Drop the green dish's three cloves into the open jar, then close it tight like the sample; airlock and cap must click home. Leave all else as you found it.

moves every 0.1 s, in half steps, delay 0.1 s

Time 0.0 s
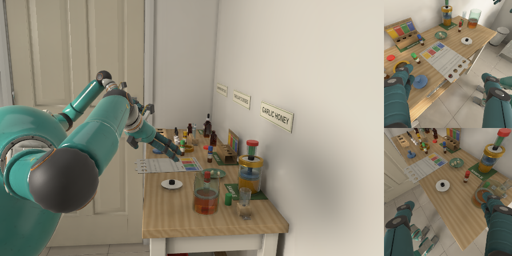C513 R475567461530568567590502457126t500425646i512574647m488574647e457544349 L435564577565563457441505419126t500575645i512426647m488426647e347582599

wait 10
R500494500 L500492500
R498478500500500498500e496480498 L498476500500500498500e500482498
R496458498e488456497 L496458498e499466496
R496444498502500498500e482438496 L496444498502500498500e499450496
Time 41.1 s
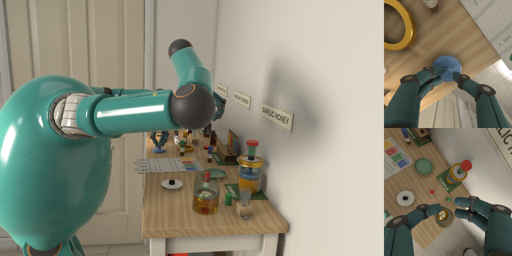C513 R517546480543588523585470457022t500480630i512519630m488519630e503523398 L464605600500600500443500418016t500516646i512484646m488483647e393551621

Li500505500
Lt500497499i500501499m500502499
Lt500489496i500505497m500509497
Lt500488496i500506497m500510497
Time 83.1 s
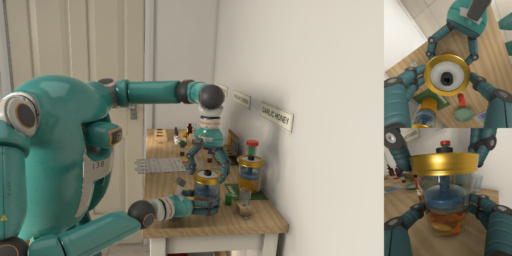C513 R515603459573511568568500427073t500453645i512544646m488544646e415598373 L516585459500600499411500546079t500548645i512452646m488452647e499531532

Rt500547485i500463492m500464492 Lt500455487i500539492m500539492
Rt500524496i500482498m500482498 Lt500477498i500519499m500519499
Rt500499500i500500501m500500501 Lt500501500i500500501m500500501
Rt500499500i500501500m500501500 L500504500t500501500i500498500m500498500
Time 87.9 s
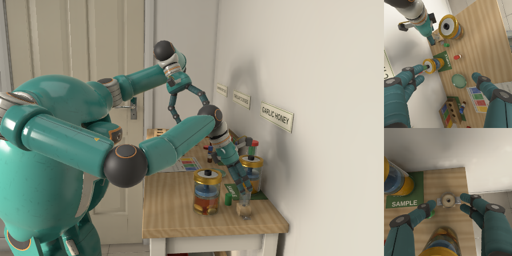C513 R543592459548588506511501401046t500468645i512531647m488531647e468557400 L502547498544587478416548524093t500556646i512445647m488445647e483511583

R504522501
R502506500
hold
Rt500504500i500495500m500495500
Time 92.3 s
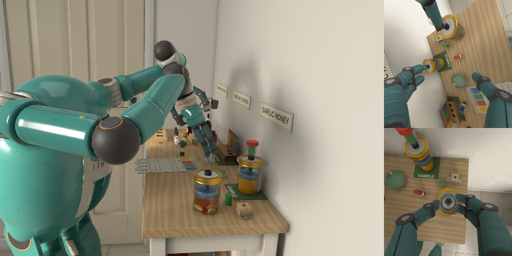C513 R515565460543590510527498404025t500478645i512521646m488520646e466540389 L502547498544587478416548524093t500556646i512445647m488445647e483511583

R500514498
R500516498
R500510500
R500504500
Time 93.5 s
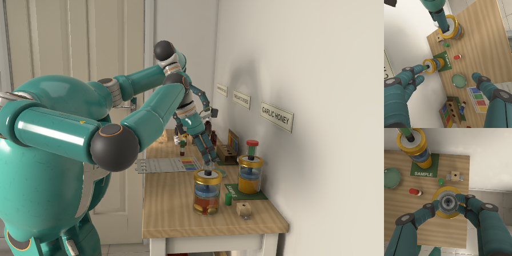C513 R515571460543590510527498404025t500479645i512521646m488520646e465543388 L502546498544587478416548524093t500556646i512445647m488445647e483511583

R500526500
R500530500
R500532498t500534481m500472488
R500532498
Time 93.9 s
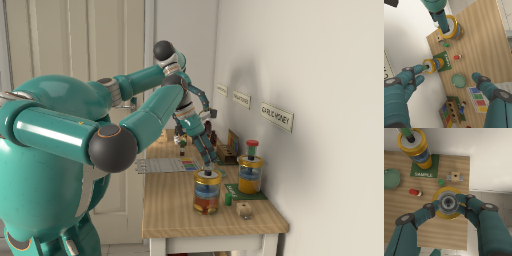C513 R515571460544589510527498404025t500479644i512521646m488520646e465544388 L501547498544587478416548524093t500556646i512445647m488445647e483511583

hold
hold
R500520498
R500508498
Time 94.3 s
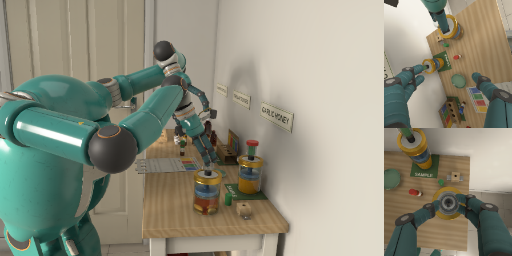C513 R515571460545589511527498404025t500479644i512521646m488520646e465544387 L501547498544587478416548524093t500556646i512445647m488445647e483511583

R500502498
R500496498
hold
hold
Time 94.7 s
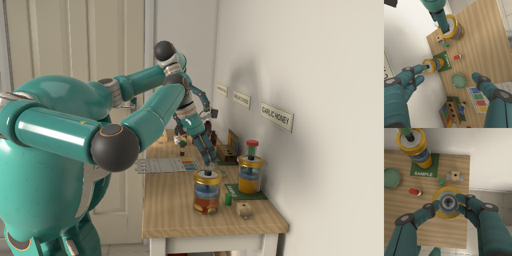C513 R515571460543590510527498404025t500479644i512521647m488520646e466543388 L502547498544587478416548524093t500556646i512445647m488445647e483511583

hold
R500498500
hold
hold
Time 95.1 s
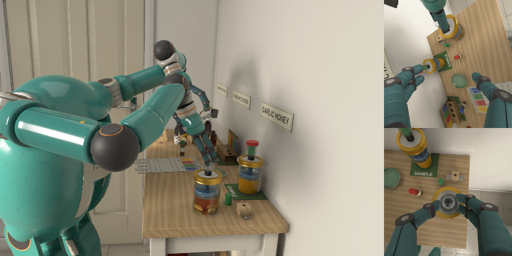C513 R515571460543590510527498404025t500479644i512521647m488521646e465543388 L502546498544587478416548524093t500556646i512445647m488445647e483511583

hold
hold
R500500500
hold
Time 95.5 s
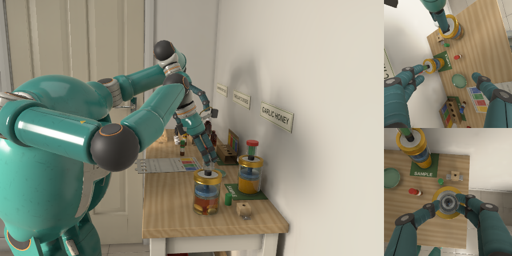C513 R515571460543590510527498404025t500479644i512521647m488521646e465543388 L502546498544587478416548524093t500556646i512445647m488445647e483511583

hold
hold
Rt500522491i500481493m500482493
Rt500504499i500497499m500497499
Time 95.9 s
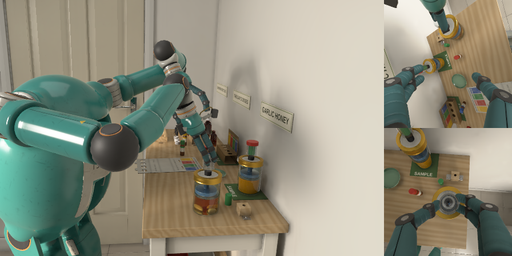C513 R515571460543590510527498404025t500479644i512521647m488521646e465543388 L502546498544587478416548524093t500556646i512445647m488445647e483511583

Rt500499500i500501500m500501500
Rt500498500i500502500m500502500
Rt500498499i500503500m500503500
Rt500496500i500507500m500506500
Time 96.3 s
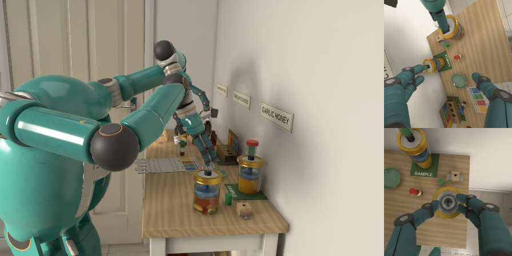C513 R515571460543590510527498404030t500476645i512523647m488522646e465543388 L502546498544587478416548524093t500556646i512445647m488445647e483511583

Rt500494501i500506500m500506500
Ri500504500
Rt500498501
hold
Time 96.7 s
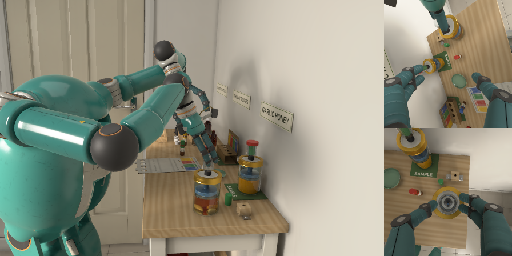C513 R515571460543590510527498404041t500471645i512529647m488528646e465543388 L502546498544587478416548524093t500556646i512445647m488445647e483511583

R498494500
R496480499
R493462493
R487442474500504500500
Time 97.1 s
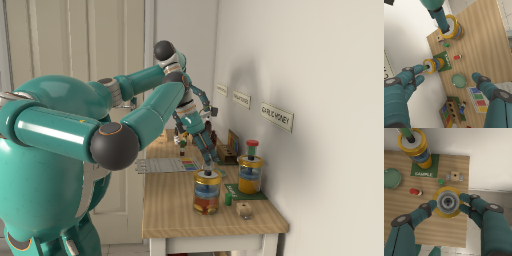C513 R515569460543590510527498404042t500470646i512529647m488529646e465542388 L502547498544587478416548524093t500556646i512445647m488445647e483511583

R485438446500512498500e479456461 L504504497500500502500t500494500i500506500m500506500
R487462410501520496500 L515514490499500504500t500488500i500511500m500511500
R491488384501526494500 L531532480501502508500i500511500m500511500
R492502376501530492500 L553556466500506512500i500511500m500511500
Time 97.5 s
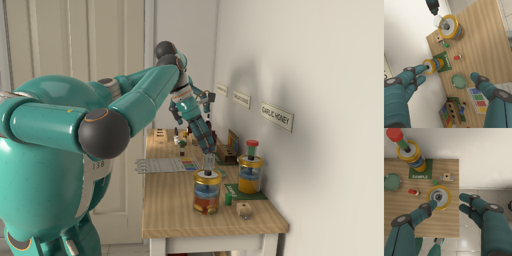C513 R512558448545589506519498402042t500470646i512529647m488529646e461535380 L503548497542588478415547524083t500550646i512450647m488450647e484512582

R493508376501532492500 L570574456500508516500t500496500i500512500m500511500
R493512378501532490500 L579584452498510518500t500496500i500512500m500512500
R493512380499530490500 L579586450497512522500t500494500i500512500m500512500
R494512386501526492500 L579590450498514532500t500490500i500511500m500512500
